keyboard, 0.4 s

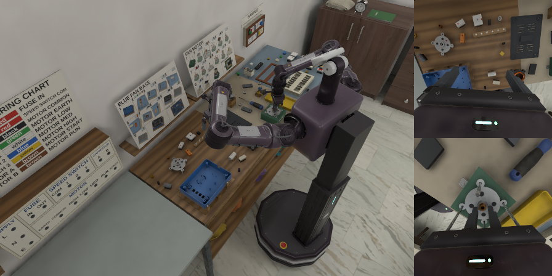R 360 1361 1408, 0 100 0, -12 0 99, 23. L -38 1157 1106, -12 98 16, 80 0 60, 110. Base. Camera 1440, -5 76 65, 100 6 0

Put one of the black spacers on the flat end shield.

R> a1 r4 z7
